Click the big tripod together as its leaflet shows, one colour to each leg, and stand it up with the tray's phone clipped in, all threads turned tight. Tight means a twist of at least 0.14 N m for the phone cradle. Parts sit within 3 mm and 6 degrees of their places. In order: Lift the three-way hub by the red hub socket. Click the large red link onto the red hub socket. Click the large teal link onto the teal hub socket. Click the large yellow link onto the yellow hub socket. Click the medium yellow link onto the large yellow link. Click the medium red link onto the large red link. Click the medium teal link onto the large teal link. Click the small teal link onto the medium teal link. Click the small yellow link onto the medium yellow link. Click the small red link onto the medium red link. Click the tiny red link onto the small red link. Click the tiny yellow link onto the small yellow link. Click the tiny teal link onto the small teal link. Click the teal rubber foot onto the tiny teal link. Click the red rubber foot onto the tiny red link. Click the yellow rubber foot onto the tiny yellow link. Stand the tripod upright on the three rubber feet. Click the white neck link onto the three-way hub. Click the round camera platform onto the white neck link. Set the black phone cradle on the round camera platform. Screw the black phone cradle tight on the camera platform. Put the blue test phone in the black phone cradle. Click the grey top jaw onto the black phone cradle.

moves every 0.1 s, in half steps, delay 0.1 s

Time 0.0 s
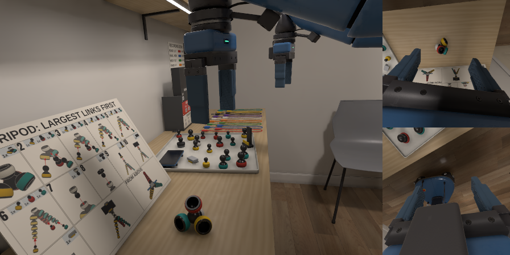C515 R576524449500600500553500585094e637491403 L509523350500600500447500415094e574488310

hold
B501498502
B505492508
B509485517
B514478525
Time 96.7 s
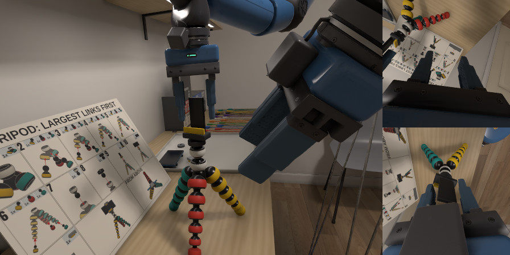C515 R501526363501600499598500518047e563472414 L515527313448577538479532407050e606503338

R500500500500382500500
R500498500500384500500
R502498501499384502500
R502498501499382502500
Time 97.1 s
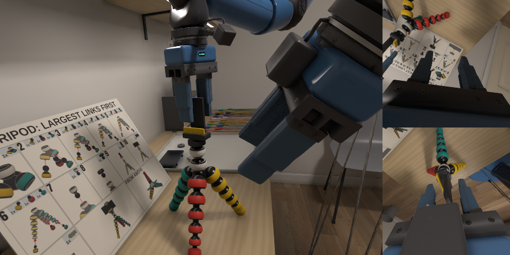C515 R501526363501600500557500582047e562472414 L515527312448577538479532407050e606503338

R500500500500384500500
R500498500500384500500
R500498500500382500500
R500500500499382502500
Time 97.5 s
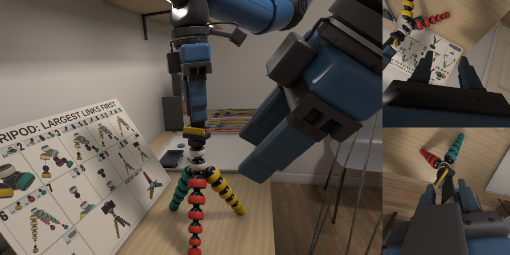C515 R501526363501600500471500596047e562472414 L515527313448577538479532407050e606503338

R500500500499392502460
R500498500500434500460
R500498500500478500460
hold
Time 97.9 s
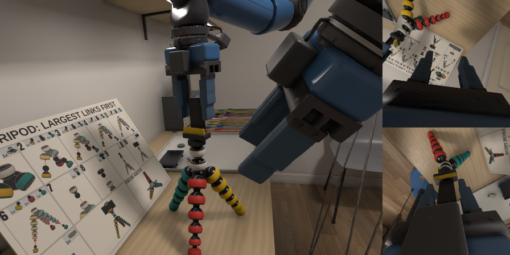C515 R501526363500600500420501560047e562472414 L515527313448577538479532407050e606503338

R500500500500500500460
R500500500500500500490
R500500500500508500490
R503502499500544500490
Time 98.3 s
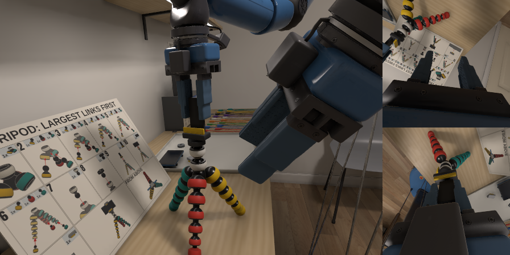C515 R501526363500600500420500560031e562472414 L515527312448577538479532407050e606503338

R504502497500582500500
R504504495500600500500
R503506495500602500500
R500506496500602500500
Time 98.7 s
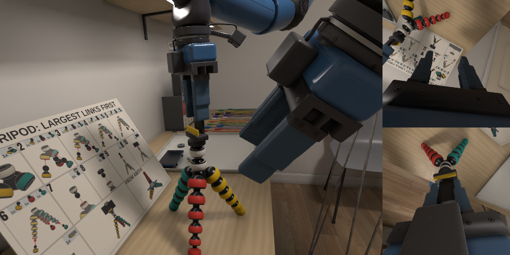C515 R502526362500600500470500595031e563472414 L515527313448577538479532407050e606503338

R500506496500602500500
R498506495500604500500
R497506496498604499500
R497506496498602499500
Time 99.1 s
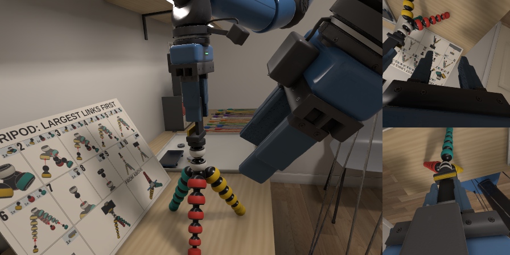C515 R502526361500600500546500589031e562471413 L515527313448577538479532407050e606503338

R497506496500602500500
R495506497500602500500
R494506499500604500500
R496506500500604500500
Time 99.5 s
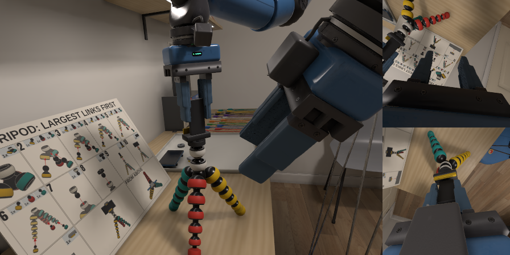C515 R501526361500600500595500530031e562470412 L515527313448577538479532407050e606503338

R496506500500602500500
R495506502500602500500
R496506503500596500500
R496506503500558500500
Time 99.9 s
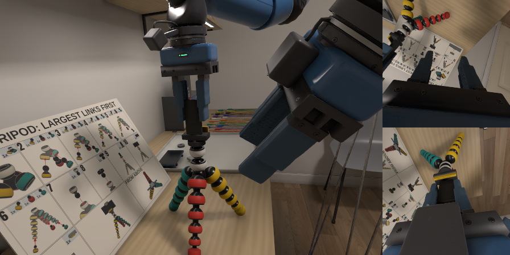C515 R500526361500600500589500454031e561469412 L515527313448577538479532407050e606503338

R499506502500520500500
hold
hold
R500500500500500500500
hold
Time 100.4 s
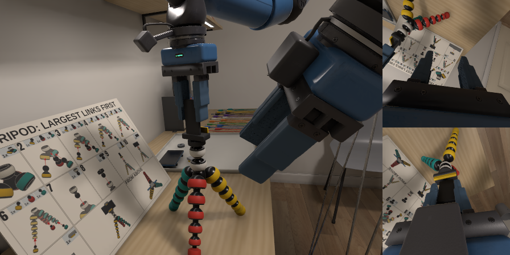C515 R500526361500600500579500439031e561469412 L515527313448577538479532407050e606503338

hold
hold
hold
hold
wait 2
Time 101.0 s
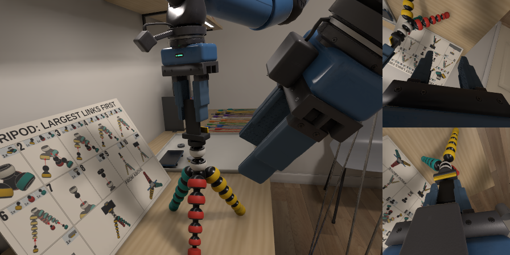C515 R500526361500600500579500439031e561469412 L515527313448577538479532407050e605503338

R500500500500500500516
hold
hold
hold
hold
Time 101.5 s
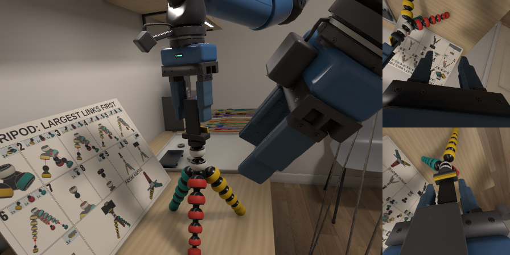C515 R500526361500600500579500439047e561469412 L515527312448577538479532407050e606503338

R500500500500472500500
R500502500500428500500
R500502500500402500500
R500502500500396500500
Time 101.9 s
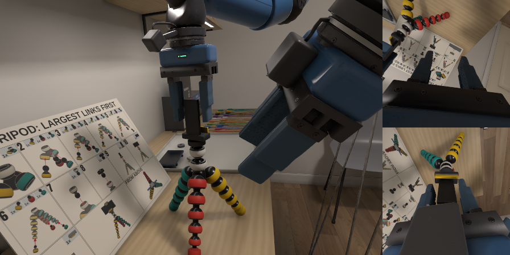C515 R499527361500600500596500471047e561468412 L515527313448577538479532407050e606503338

R500500500500396500500
R502498501498396499500
R503498499498398499500
R500498500500398500500
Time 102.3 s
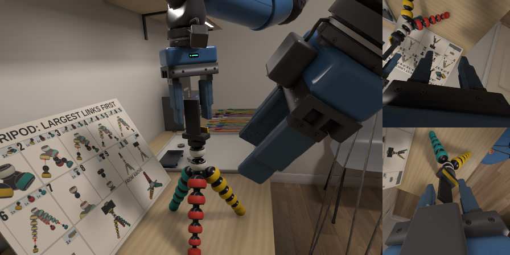C515 R500527361501600500588500548047e561469412 L515527312448577538479532407050e606503338

R500498500500396500500
R500498500500396500500
R500500500500396500500
R500498500500396500500
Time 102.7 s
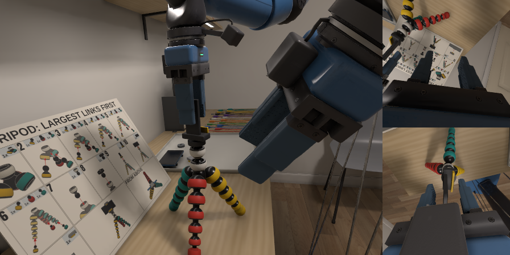C515 R499527361500600500527500596047e561468412 L515527312448577538479532407050e606503338

R502498501500396500500
R502498501500396500500
R500500500500396500500
R500498500500396500460
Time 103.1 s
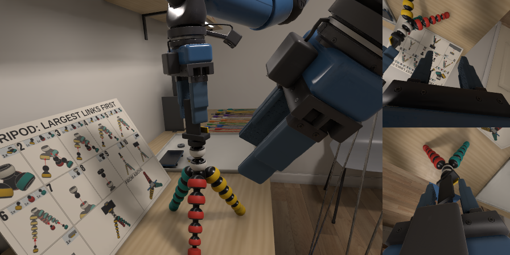C515 R500526361500600500450500586047e561469412 L515527313448577538479532407050e606503338

R500498500500424500460
R500500500500468500460
hold
R502498501500500500463
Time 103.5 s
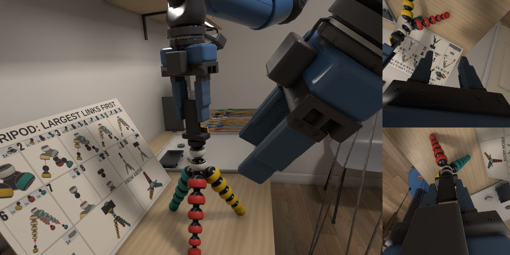C515 R499526361500600500418500557032e561468412 L515527312448577538479532407050e606503338

hold
hold
R500500500500528500500
R499502502500570500500
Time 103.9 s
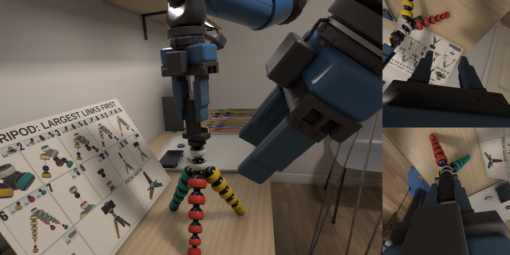C515 R500526361500600500419500559031e561469412 L515527312448577538479532407050e606503338

R498502504500596500500
R498504504500602500500
R500504504498604499500
R500504504498604499500
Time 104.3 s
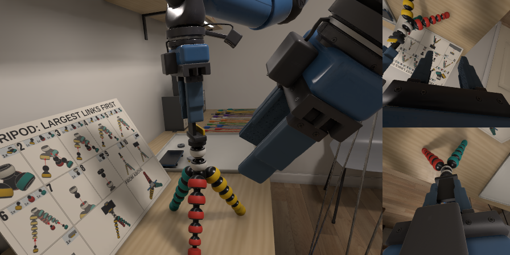C515 R499526361500600500478500598031e560468412 L515527313448577538479532407050e605503338

R500504504500604500500
R503504504500604500500
R503504504500604500500
R504504502500604500500
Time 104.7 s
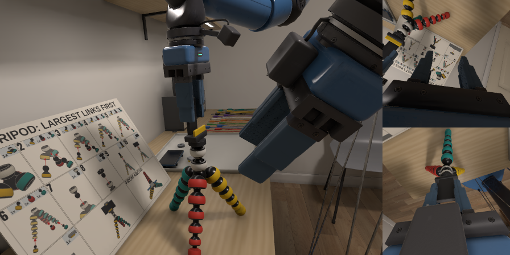C515 R499527362500600500555500584031e561469413 L515527313448577538479532407050e606503338

R504504502500604500500
R506504501500604500500
R506506501500604500500
R504506500500604500500
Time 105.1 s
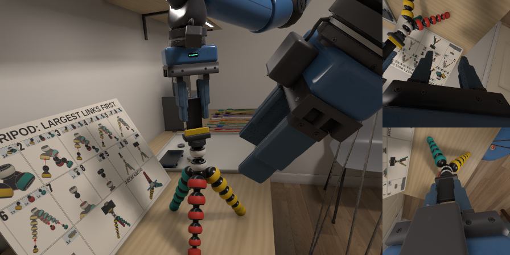C515 R500527363500600500600500509031e562471414 L515527313448577538479532407050e606503338

R505504498500602500500
R505504498500604500516
R504504497500576500500
R501504498500534500500
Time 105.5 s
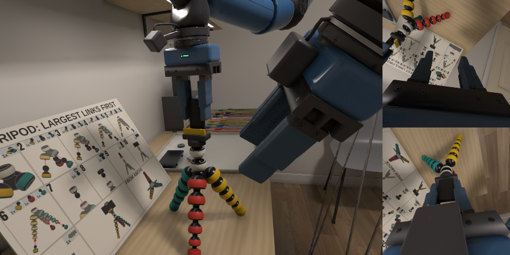C515 R501527363500600500584500446031e562472414 L515527313448577538479532407050e606503338

hold
hold
hold
R500500500
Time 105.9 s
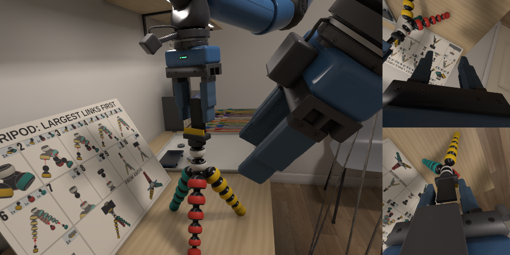C515 R501527363500600500580500439047e562472414 L515527312448577538479532407050e606503338

R502500501500468500500
R502498501500420500500
R500498500500392500500
R500498500498384499500
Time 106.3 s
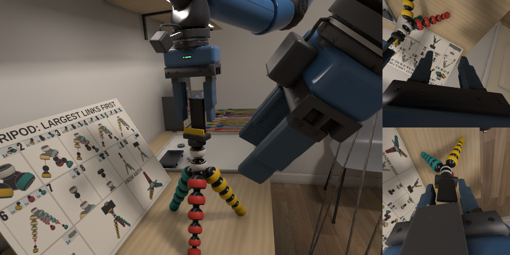C515 R501527363500600500597500475047e562472414 L515527313448577538479532407050e605503338

R500498500498382499500
R500498500500384500500
R500498500500384500500
R500498500500384500500
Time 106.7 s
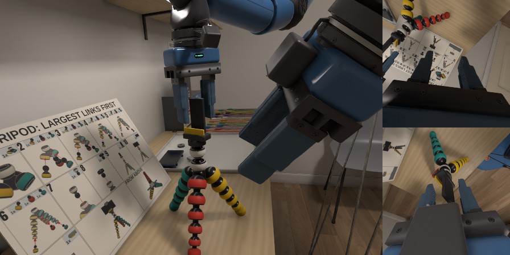C515 R501527363500600500580500560047e562472414 L515527312448577538479532407050e606503338

R502498501500384500500
R502498501500382500500
R500500500500382500500
R500500500500384500500
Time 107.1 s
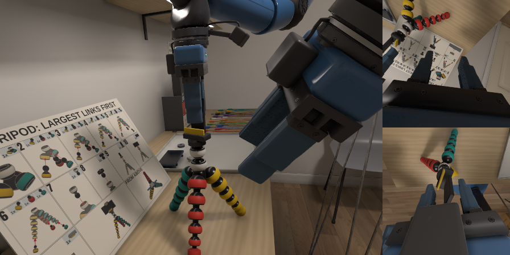C515 R501527363500600500491500600047e562472414 L515527313448577538479532407050e606503338

R500498500500384500500
R500498500500384500460
R500498500500414500460
R502498501500462500460
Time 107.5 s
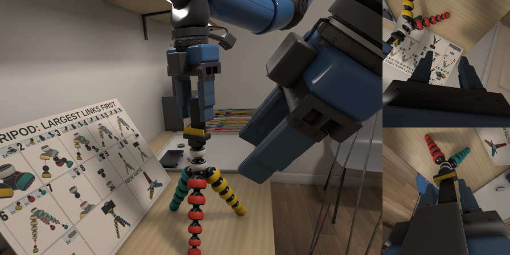C515 R501527363500600500426500567047e562472414 L515527312448577538479532407050e606503338

hold
R500500500500500500464
hold
hold
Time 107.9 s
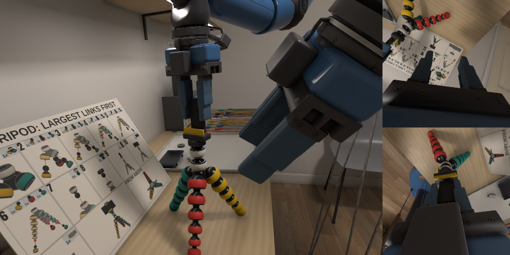C515 R501526363500600500420500560031e562472414 L515527313448577538479532407050e606503338

R500502500500528500500
R503502499500570500500
R504504497500594500500
R502506496500602500500
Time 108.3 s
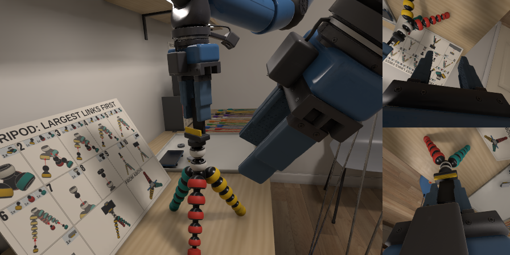C515 R502527362500600500454500589031e563472413 L515527313448577538479532407050e606503338

R502506496500602500500
R500506496500602500500
R500506496500602500500
R498506495500602500500
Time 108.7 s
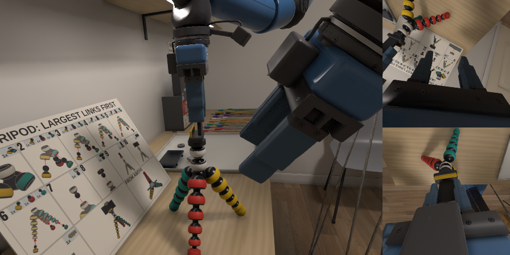C515 R502527361500600500530500595031e562471413 L515527313448577538479532407050e606503338

R497506496500602500500
R497506496500604500500
R496506498500604500500
R496506498500602500500
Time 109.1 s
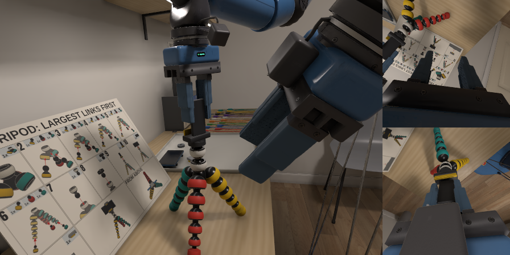C515 R501527360500600500584500554031e562470412 L515527313448577538479532407050e606503338

R496506498500602500500
R496506500500602500500
R496506500500602500500
R495506502500602500500
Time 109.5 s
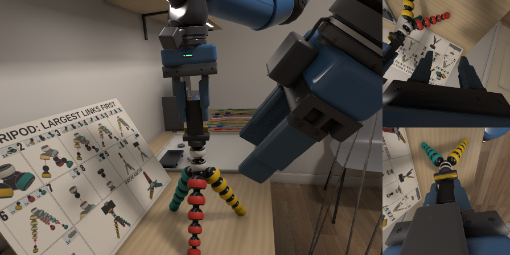C515 R500527360500600500598500479031e561469412 L515527313448577538479532407050e606503338

R496506503500576500500
R499506502500534500500
hold
hold
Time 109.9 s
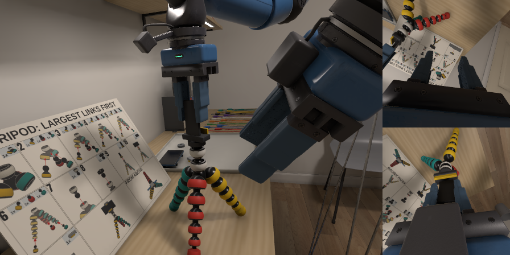C515 R499527360500600500579500439031e560468412 L515527313448577538479532407050e606503338

R500500500500500500500
hold
hold
hold
R500500500500500500516
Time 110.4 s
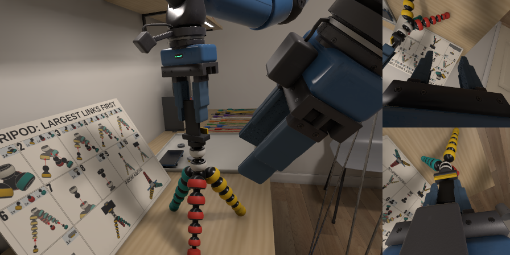C515 R499527360500600500579500439031e561468412 L515527313448577538479532407050e606503338

hold
hold
hold
hold
hold
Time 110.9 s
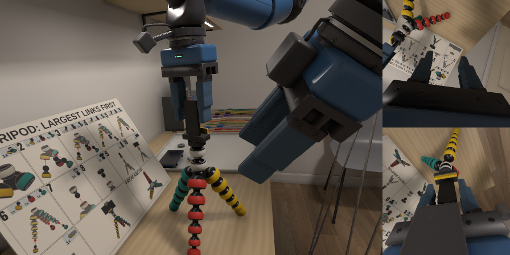C515 R499527360500600500579500439047e560468412 L515527312448577538479532407050e606503338

R500500500500494500500
R500502500500454500500
R502504501500408500500
R502502501500388500500
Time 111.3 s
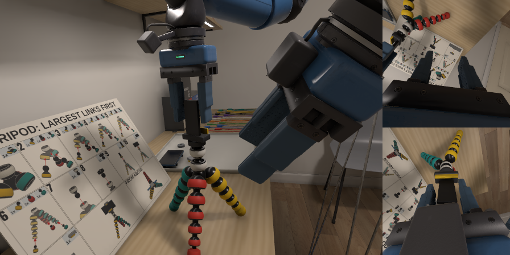C515 R499527360500600500596500471047e560468412 L515527312448577538479532407050e606503338

R502500501500384500500
R500498500500382500500
R500498500498382499500
R501498498498384499500
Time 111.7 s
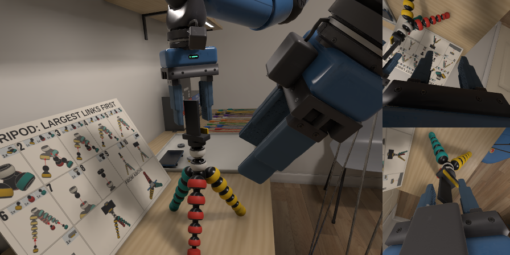C515 R499527360500600500588500547047e561468412 L515527312448577538479532407050e606503338

R502500501500384500500
R502500501500382500500
R500498500500382500500
R500498500500384500500
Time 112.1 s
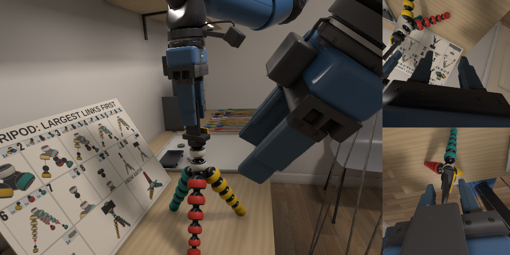C515 R500527360500600500507500600047e561468412 L515527313448577538479532407050e606503338

R500498500500384500500
R500498500500382500500
R501498498500388500460
R501500498500430500460
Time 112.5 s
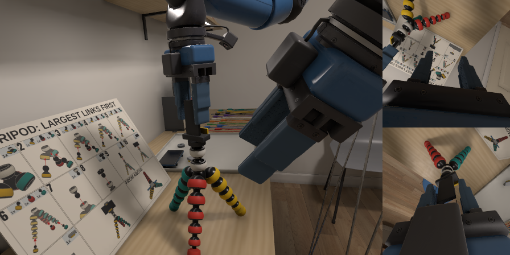C515 R499527360500600500435500576047e560468412 L515527312448577538479532407050e606503338

R500500500500474500460
hold
hold
R502498501500502500463
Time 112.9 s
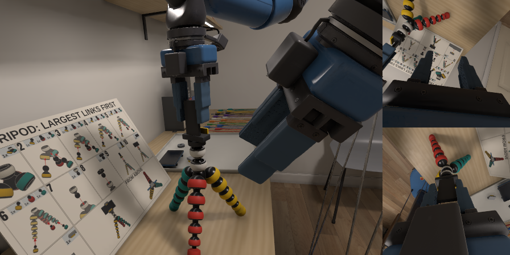C515 R499527360500600500420500560032e560468411 L515527312448577538479532407050e606503338

hold
hold
R500500500500504500500
R499500502500544500500
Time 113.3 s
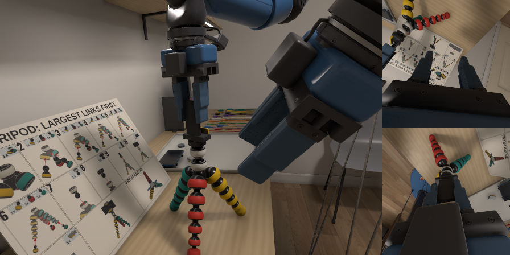C515 R499527360500600500421500561031e561468412 L515527312448577538479532407050e606503338

R498502504500592500500
R497504505500612500500
R499504506500616500500
R502506505500618500500
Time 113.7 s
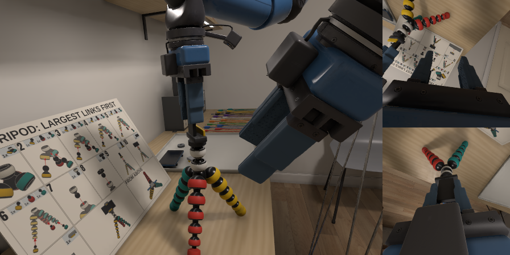C515 R499527361500600500477500597031e560468412 L515527313448577538479532407050e605503338

R502506505500616500500
R502506505500616500500
R503506504500618500500
R505506503500618500500
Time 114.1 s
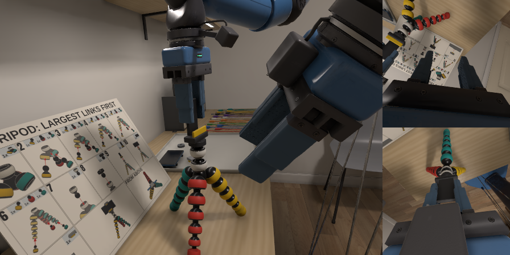C515 R499527362500600500561500579031e561469413 L515527313448577538479532407050e605503338

R505506503500616500500
R506506501500616500500
R505506498500618500500
R505506498500618500500
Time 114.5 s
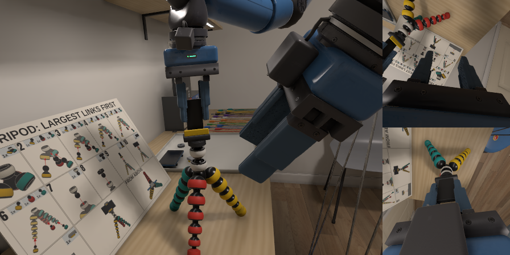C515 R500527363500600500600500501031e562471413 L515527313448577538479532407050e606503338

R506506496498612499516
R504506497500572500500
R501504498500526500500
hold
